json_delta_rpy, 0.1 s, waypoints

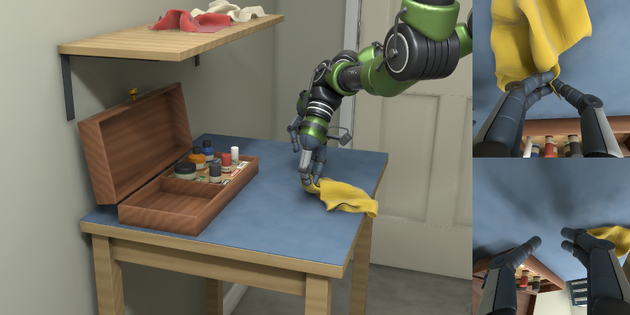R 384 -186 67, 10 29 -95, -93 37 1, 31, tips 0 -25 146, 12 23 146, -12 23 146. L 337 -16 50, 7 -1 -100, 21 98 0, 0, tips 0 7 143, 12 -4 146, -12 -3 144. Base. Camera 92 1270 559, 30 -90 -33, -95 -31 0

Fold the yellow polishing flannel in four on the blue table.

{"right": {"thumb": {"thumb_x": 0.0, "thumb_y": 0.3, "thumb_z": -0.1}, "index": {"index_x": 0.0, "index_y": 0.3, "index_z": 0.3}, "middle": {"middle_x": 0.0, "middle_y": 0.1, "middle_z": -0.1}}, "left": {"position": {"x": 5.2, "y": 7.4, "z": 39.2}, "rotation": {"roll": -0.5, "pitch": -1.6, "yaw": -7.3}, "thumb": {"thumb_x": 0.0, "thumb_y": -23.6, "thumb_z": -14.1}, "index": {"index_x": 0.0, "index_y": 21.2, "index_z": -11.7}, "middle": {"middle_x": 0.0, "middle_y": 16.6, "middle_z": -8.6}}}
